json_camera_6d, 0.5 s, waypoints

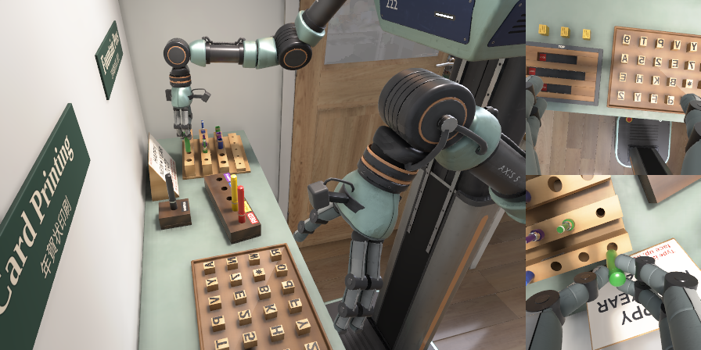R -233 -128 1039, -1 87 50, -6 50 -87, 4, tips 0 -11 145, 12 10 146, -12 9 146. L 79 127 448, -36 83 43, -30 -54 79, 126, tips 0 75 145, 12 -74 147, -12 -74 147. Base. Camera 625, 0 -83 -56
{"right": {"position": [-0.233, -0.128, 1.039], "rotation": [0.998, 0.037, -0.051, -0.062, 0.495, -0.866], "gripper": 0.004, "thumb": [0.000, -0.011, 0.145], "index": [0.012, 0.010, 0.146], "middle": [-0.012, 0.009, 0.146]}, "left": {"position": [0.079, 0.127, 0.448], "rotation": [-0.886, -0.153, -0.437, -0.296, -0.539, 0.789], "gripper": 0.126, "thumb": [0.000, 0.075, 0.145], "index": [0.012, -0.074, 0.147], "middle": [-0.012, -0.074, 0.147]}, "base": [0.000, 0.000, 0.000]}

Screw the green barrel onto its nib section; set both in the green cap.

{"right": {"position": [-0.209, -0.165, 1.056], "rotation": [0.525, -0.481, 0.702, 0.848, 0.232, -0.476], "gripper": 0.000, "thumb": [0.000, 0.006, 0.135], "index": [0.012, -0.005, 0.139], "middle": [-0.012, -0.005, 0.140]}, "left": {"position": [0.079, 0.126, 0.448], "rotation": [-0.886, -0.153, -0.438, -0.296, -0.539, 0.789], "gripper": 0.126, "thumb": [0.000, 0.075, 0.145], "index": [0.012, -0.074, 0.147], "middle": [-0.012, -0.074, 0.147]}, "base": [0.000, 0.000, 0.000]}
